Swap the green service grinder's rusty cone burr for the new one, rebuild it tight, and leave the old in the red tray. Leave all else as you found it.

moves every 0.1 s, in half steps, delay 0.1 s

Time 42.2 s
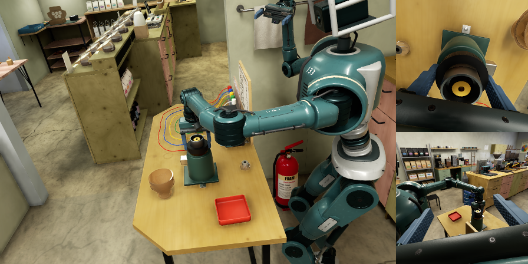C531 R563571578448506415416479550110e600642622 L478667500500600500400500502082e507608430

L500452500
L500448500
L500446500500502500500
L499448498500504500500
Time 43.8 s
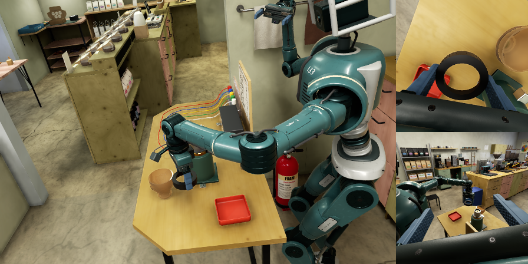C531 R563571578448506415416479550110e600642622 L466670449501600500470500595082e522609400

L482582418500576500500e521526478
L484586426500568500500e509522489
L487586445500552500500
L492580465501538502500
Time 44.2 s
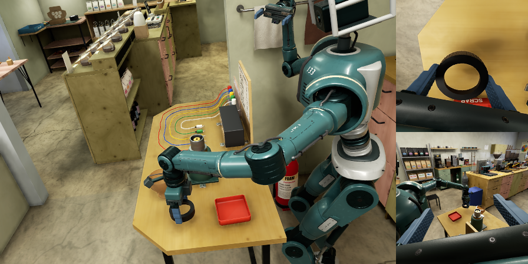C531 R563571578448506415416479550110e600642622 L462688432501600500522500597082e525614396

L496560485501524502500
L498538494
L498522501500502500500
L501514502
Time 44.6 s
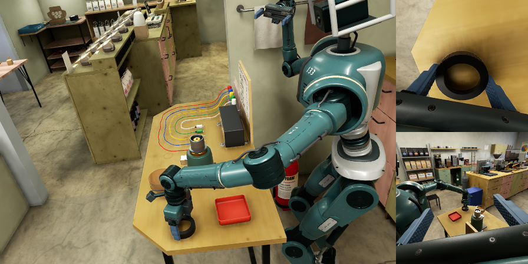C531 R563571578448506415416479550110e600642622 L462700429500600500536500593082e525618397

hold
hold
L500500500
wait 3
L500502500500500500512
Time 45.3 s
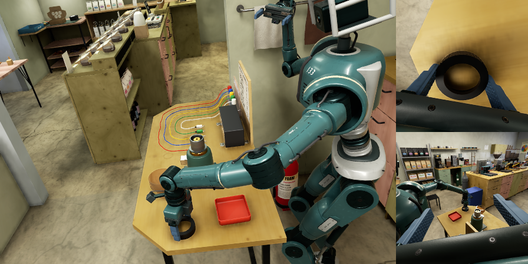C531 R564571578448506415416479550110e600642622 L461700429500600500536500593082e524619397

hold
hold
hold
L500498500
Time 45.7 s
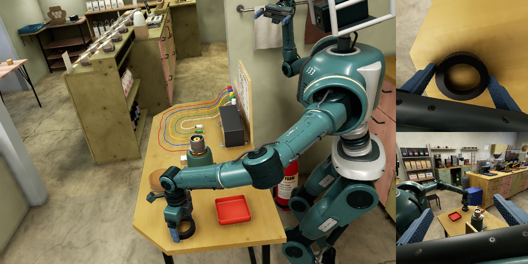C531 R563571578448506415416479550110e600642622 L461701429500600500536500593094e524619398

L500488500
L500472500
L503448510501500502500
L506426523501502504500
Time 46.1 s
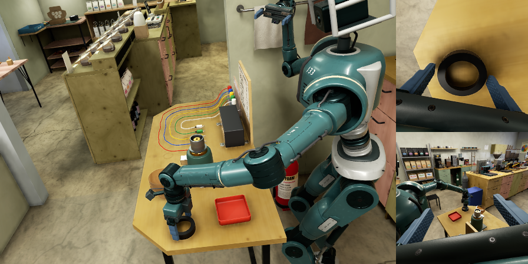C531 R563571578448506415416479550110e600642622 L462696429500600500536500593094e525618397

L510414543504502505500
L513414563505502509500
L517418576505502511500
L519422584506504513500
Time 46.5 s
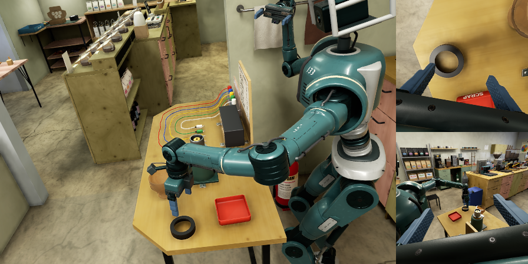C531 R563571578448506415416479550110e600642622 L464676443492600504538500593094e527612394

L518428588508504512500
L519432592508504512500e484478519
L520436596508504514500e480476524
L521438598506504515500
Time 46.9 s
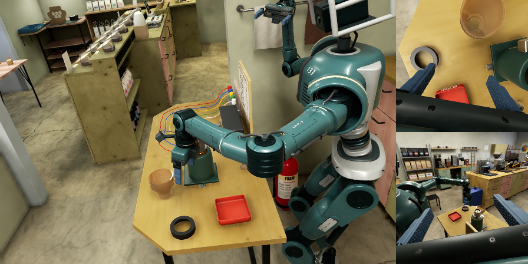C531 R563571578448506415416479550110e600642622 L469660462482598509541499591094e524608397

L521444600506504515500
L522448602508504514500
L523460606508504512500
L525470607505502511500
